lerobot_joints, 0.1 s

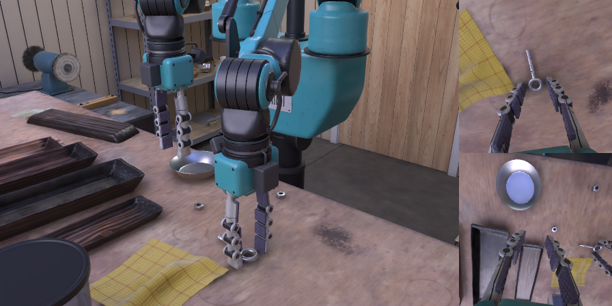R joints -33 60 117 0 90 38, 623 204 114, 0 0 -100, 10 100 0, 44. L joints 21 69 126 0 90 65, 681 433 20, 0 0 -100, -100 7 0, 44. Torso joints 317. Camera 1123 827 443, -66 -63 -41, -68 73 -3
{"right_j1.pos": -32.9, "right_j2.pos": 60.3, "right_j3.pos": 116.6, "right_j4.pos": -0.2, "right_j5.pos": 89.6, "right_j6.pos": 38.4, "right_grip.pos": 38, "left_j1.pos": 21.3, "left_j2.pos": 69.0, "left_j3.pos": 126.0, "left_j4.pos": -0.2, "left_j5.pos": 89.9, "left_j6.pos": 64.5, "left_grip.pos": 38, "t1.pos": 317.4}

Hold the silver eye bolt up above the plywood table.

{"right_j1.pos": -32.9, "right_j2.pos": 60.4, "right_j3.pos": 116.5, "right_j4.pos": -0.2, "right_j5.pos": 89.6, "right_j6.pos": 38.3, "right_grip.pos": 38, "left_j1.pos": 21.3, "left_j2.pos": 69.0, "left_j3.pos": 126.0, "left_j4.pos": -0.1, "left_j5.pos": 90.0, "left_j6.pos": 64.5, "left_grip.pos": 4, "t1.pos": 317.4}
